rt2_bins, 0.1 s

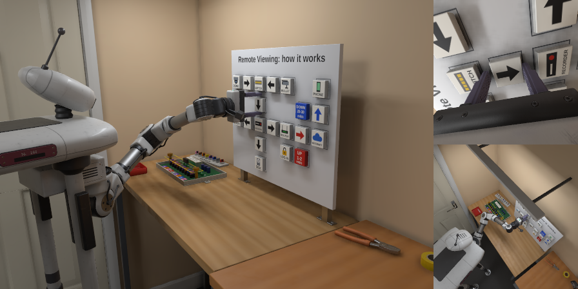R 754 -316 353, 96 -30 0, 0 0 -100, 58. Base. Camera -317 -1136 523, 70 68 -23, 69 -72 -3

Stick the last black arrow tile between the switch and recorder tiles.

0 129 128 128 128 128 128 107 128 128 128
